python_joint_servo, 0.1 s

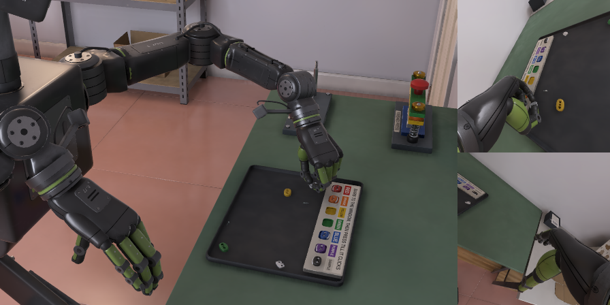R joints 114 72 -75 127 -92 95 -125, 384 -273 211, 0 0 -100, 100 0 0, 96, tips 15 -12 123, 21 106 124, 4 106 125, -13 107 122, -28 104 102. L joints 92 62 -95 90 102 -49 -19, 547 282 19, 3 -1 -100, -73 68 -3, 1, tips 17 -34 106, 18 -57 108, 7 -44 69, -10 -41 61, -22 -40 55. Torso joints 247. Base. Camera 745 -843 789, -28 81 -52, 94 33 0
right.servo_j([1.991, 1.257, -1.308, 2.224, -1.601, 1.650, -2.188])
right.gripper.move(0.096)
right.move_thumb(0.015, -0.012, 0.123)
right.move_index(0.021, 0.106, 0.124)
right.move_middle(0.004, 0.106, 0.125)
right.move_ring(-0.013, 0.107, 0.122)
right.move_little(-0.028, 0.104, 0.102)
left.servo_j([1.606, 1.074, -1.662, 1.575, 1.781, -0.860, -0.330])
left.gripper.move(0.001)
left.move_thumb(0.017, -0.034, 0.106)
left.move_index(0.018, -0.057, 0.108)
left.move_middle(0.007, -0.044, 0.069)
left.move_ring(-0.010, -0.041, 0.061)
left.move_little(-0.022, -0.040, 0.055)
torso.move(0.247)
base.move(0.000, 0.000, 0.000)

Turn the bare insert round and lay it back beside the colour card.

left.servo_j([1.655, 1.107, -1.728, 1.720, 1.459, -0.817, 0.217])
left.move_thumb(0.017, -0.035, 0.105)
left.move_index(0.018, -0.054, 0.107)
left.move_middle(0.006, -0.044, 0.069)
left.move_ring(-0.010, -0.042, 0.061)
left.move_little(-0.021, -0.040, 0.056)
